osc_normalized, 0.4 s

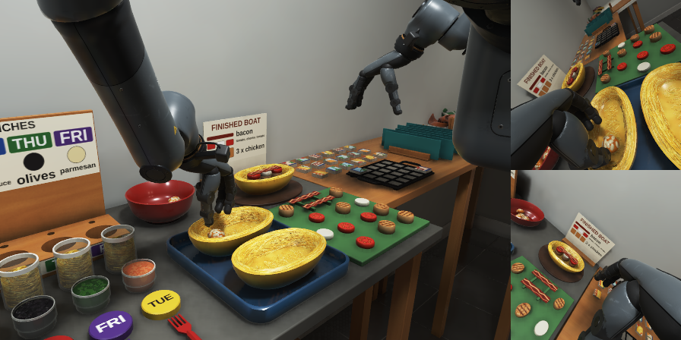R 450 -347 256, 0 0 -100, 100 0 0, 96, tips 17 -13 122, 29 106 123, 6 107 125, -18 107 121. L 525 85 94, 1 -2 -100, -36 93 -3, 39, tips 16 -19 124, 26 -74 125, 6 -74 125, -13 -40 67. Base. Camera 15 506 392, 66 -68 -31, -72 -70 1

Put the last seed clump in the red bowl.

[0.000, 0.000, 0.000, 0.000, 0.000, 0.000, -1.00, 0.000, 0.000, 0.000, 0.000, 0.000, 0.000, 0.000, 0.000, 0.000, 0.000, 0.000, 0.000, 0.009, 0.003, -0.103, 0.000, 0.000, 0.000, 0.20, 0.000, 0.000, 0.000, 0.000, 0.000, 0.000, 0.000, 0.000, 0.000, 0.000, 0.000, 0.000, 0.000, 0.000, 0.000]
